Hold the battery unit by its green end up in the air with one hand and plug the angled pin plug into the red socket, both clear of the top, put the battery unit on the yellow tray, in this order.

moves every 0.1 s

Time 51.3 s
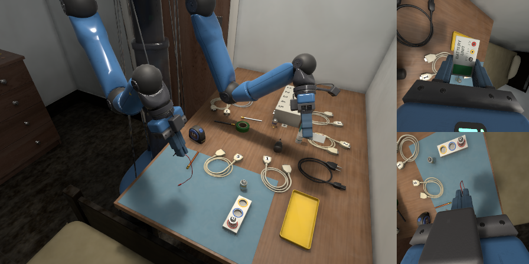C539 R492620373537591481441507420004e431615437 L587623394502574433460439431044e536627473

R536468493510506489500 L450492477494513502500
R538470494512506490500 L449492481494513502500
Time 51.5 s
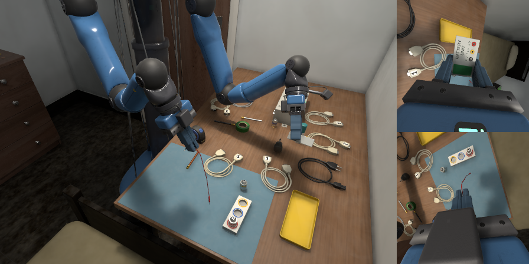C539 R500613372543589487438519424004e435610432 L575622389494571430455436438044e533628472

R539471496514506490500 L448492483495514502500
R540472499517507491500 L447492486495514502500
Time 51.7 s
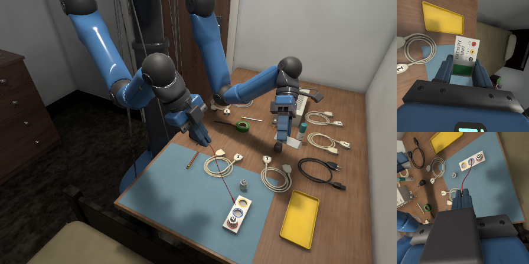C539 R507608371547588492437528428004e439603428 L567620386488569429451434444044e530630472

R541472501519507493500 L447492488494513503500
R540474503521508494500 L447492491494513503500
